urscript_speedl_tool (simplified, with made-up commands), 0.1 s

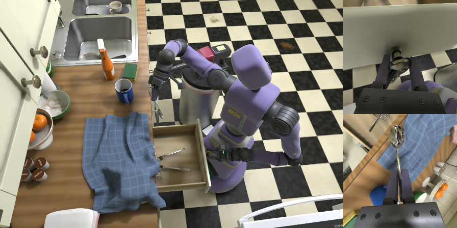R -53 824 572, -28 79 -54, -31 -61 -73, 6. L 211 1124 444, -87 44 20, 22 0 97, 32. Camera 1155, 2 86 51, 100 -2 0

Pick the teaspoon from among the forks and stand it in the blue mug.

right: speedl(in_tool([-0.189, 0.048, -0.136, 0.03, -0.38, -0.76]), a=5)
right: rq_move(255)
left: speedl(in_tool([0.000, 0.000, 0.000, 0.00, 0.00, 0.00]), a=5)
left: rq_move(254)
